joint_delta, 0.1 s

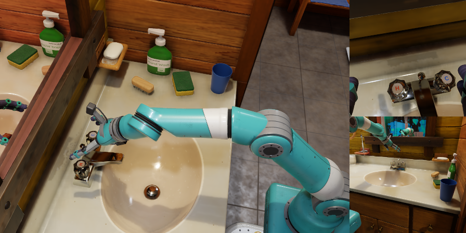R joints -6 41 61 -27 35 104, 711 29 1008, 76 -8 -64, -11 -99 0, 106, tips 0 -63 122, 10 61 123, -10 62 123. Torso joints 460. Camera 418 506 1749, 9 -63 -77, -97 -22 7

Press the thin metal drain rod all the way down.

R498434595489472530500t500499500i500502500m500501500
